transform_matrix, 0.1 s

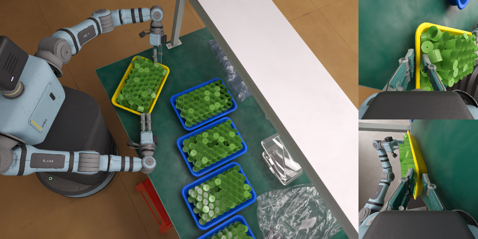R 404 167 36, -35 91 -21, 7 -20 -98, 19. L 358 473 42, 19 -53 -82, -6 -84 53, 19. Camera 547 -257 1219, 1 37 -93, 95 27 11
right matrix: 0.935 0.072 -0.346 0.404 0.354 -0.196 0.915 0.167 -0.002 -0.978 -0.208 0.036; gripper: 0.019
left matrix: 0.980 -0.062 0.190 0.358 0.050 -0.844 -0.534 0.473 0.194 0.533 -0.824 0.042; gripper: 0.019

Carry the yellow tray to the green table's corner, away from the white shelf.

right matrix: 0.936 0.072 -0.345 0.408 0.353 -0.196 0.915 0.158 -0.002 -0.978 -0.209 0.038
left matrix: 0.980 -0.062 0.191 0.356 0.050 -0.844 -0.534 0.479 0.194 0.532 -0.824 0.051
